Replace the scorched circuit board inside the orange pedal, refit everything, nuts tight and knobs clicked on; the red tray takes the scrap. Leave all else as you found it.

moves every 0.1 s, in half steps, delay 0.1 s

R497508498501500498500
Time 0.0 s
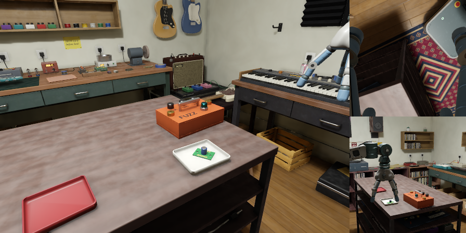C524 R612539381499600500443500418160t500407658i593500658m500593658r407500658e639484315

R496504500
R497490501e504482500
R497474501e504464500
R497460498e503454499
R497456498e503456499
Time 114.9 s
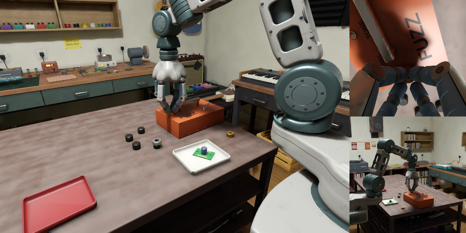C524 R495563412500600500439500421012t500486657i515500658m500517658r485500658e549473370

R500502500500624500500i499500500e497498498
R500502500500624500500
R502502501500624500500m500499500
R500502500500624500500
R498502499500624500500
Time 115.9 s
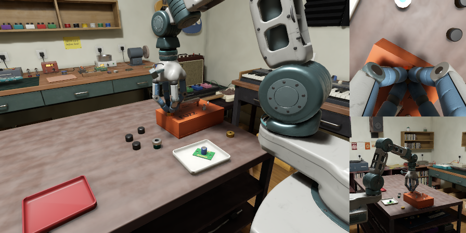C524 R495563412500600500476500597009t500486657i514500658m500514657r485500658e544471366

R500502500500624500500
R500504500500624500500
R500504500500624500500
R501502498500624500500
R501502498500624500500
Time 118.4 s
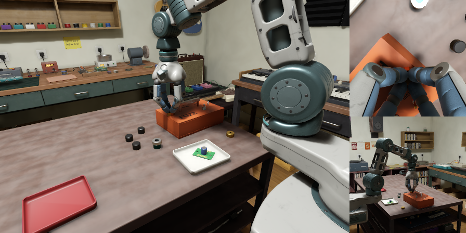C524 R495564412500600500435500576008t500487657i514500657m500514657r486500658e545471367

R500510500500374500500t500497501
R500510500500372500500
R502510501498372499500
R503510499498374499500m500501500
R503510499500374500500
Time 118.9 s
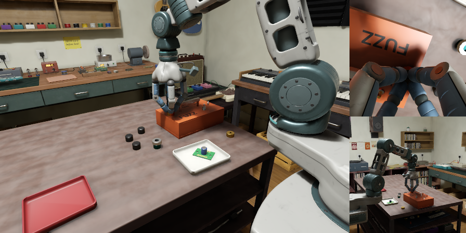C524 R495564412500600500401500486008t500486657i514500657m500513658r486500657e547472370

R503510499500374500500
R502510501500372500500m500501500
R502510501500372500500
R502510501500374500500r499500500
R502510501500374500500m500501500
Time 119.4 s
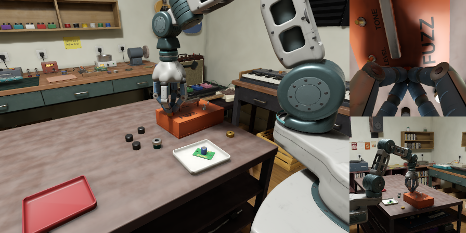C524 R495564412499600500480500402009t500486657i514500657m500514657r487500657e550473371

R500510500500382500500
R500510500500422500500i501500501m500502500
Rt500498501
R500510500500492500500m500501501
Rm500499500
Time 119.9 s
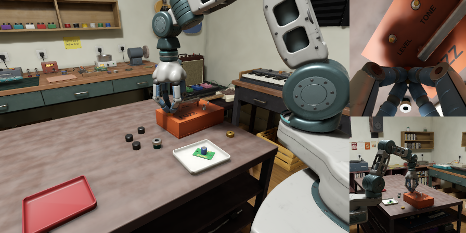C524 R496564412500600500545500411010t500486657i514500657m500515657r486500657e551474372

hold
R500506500498512499500
R500498500498538499500
R500496500500572500500
R500496500500600500500t500501500
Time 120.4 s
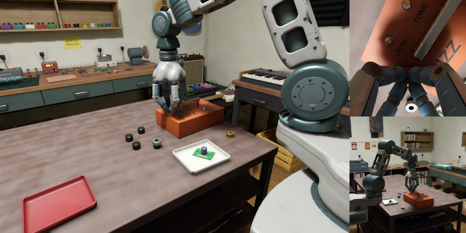C524 R495563412500600500534500406011t500485658i514500658m500514657r486500657e550474372

R500498500500616500500
R500502500500622500500i500500499
R501502498500624500500
R500502500498624499500
R500502500498624499500e494500499
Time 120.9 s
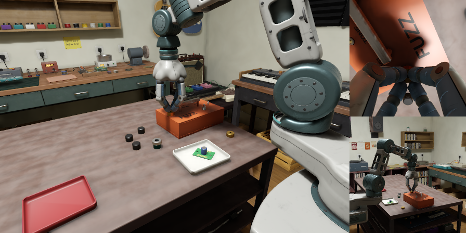C524 R495562412499600500430500428010t500486658i514500657m500514657r486500657e549472370

R500504500500624500500
R502502501500624500500
R500502500500624500500
R498502499500624500500
R500502500500624500500
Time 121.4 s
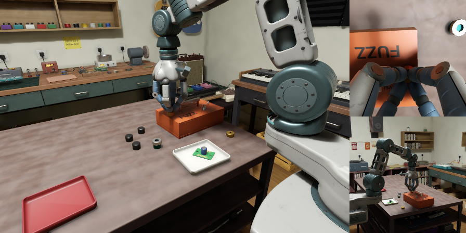C524 R495563412500600500405500532010t500486658i514500657m500514657r486500657e547472368

R500502500498624499500
R500502500498624499500
R500502500500624500500
R500502500500622500500
R500502500500622500500
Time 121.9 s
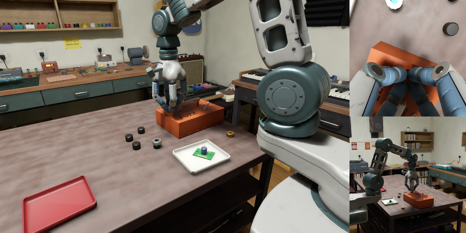C524 R495562412500600500488500599010t500486658i514500657m500514657r486500657e544471366

R500504500501624498500
R501502498501624498500
R501502498500624500500e493498491
R500502500500624500500
R501502503500624500500
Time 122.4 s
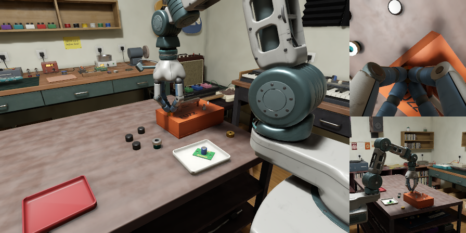C524 R496563412500600500584500555010t500486658i514500657m500514657r486500657e541471363

R498502499500624500500
R498502499500624500500
R500506500501608498500
R500514500501584498500
R500518500500526500500
